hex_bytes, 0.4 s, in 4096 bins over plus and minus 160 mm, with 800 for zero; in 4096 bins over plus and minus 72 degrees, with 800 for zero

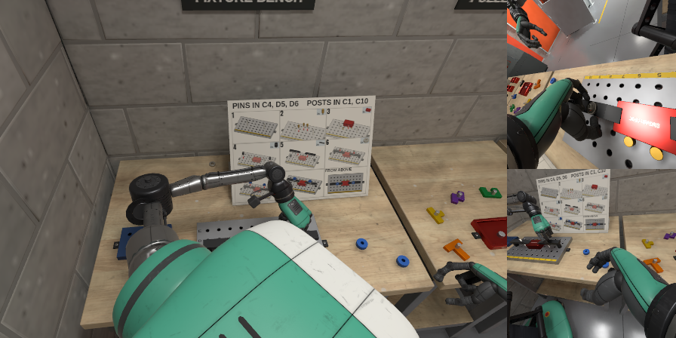R 497 732 331, -69 72 -1, -2 -1 100, 42, tips 15 18 124, 24 75 126, 6 75 125, -10 40 66, -21 39 60. L 148 826 531, 1 100 0, -74 1 68, 22, tips 16 -21 106, 17 -73 107, 6 -44 69, -10 -41 60, -22 -41 54. Base. Camera 888, 3 71 70, 100 -4 0

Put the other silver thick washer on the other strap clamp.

8008008008008008008F68008008008008008008008008008008008008008008007FF8007DD800800800C568008008007FD8148018008038227FA80481D80B82182E800800800
